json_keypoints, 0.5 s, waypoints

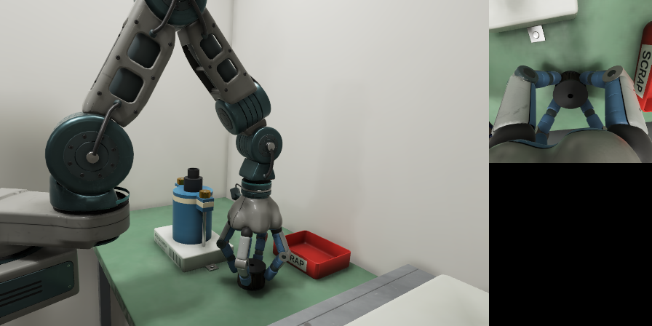R 433 -242 35, 0 0 -100, 36 -93 0, 51, tips 0 -35 156, 35 0 156, 0 35 156, -36 0 157. Base. Camera -60 -621 375, 75 63 -19, 65 -76 5
{"arm": {"points": [433.1, -242.1, 154.8, 420.0, -208.9, 34.8, 445.7, -275.6, 34.8], "thumb": [0.0, -35.0, 156.3], "index": [34.8, 0.0, 156.5], "middle": [0.0, 35.4, 156.5], "ring": [-35.6, 0.0, 156.6]}, "base": [0.0, 0.0, 0.000]}

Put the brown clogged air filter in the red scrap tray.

{"arm": {"points": [497.2, -254.3, 207.1, 486.8, -228.1, 87.1, 507.1, -280.9, 87.2], "thumb": [0.0, -24.9, 153.1], "index": [18.1, 0.0, 150.3], "middle": [0.0, 19.3, 151.0], "ring": [-19.0, 0.0, 150.9]}, "base": [0.1, 0.0, 0.000]}
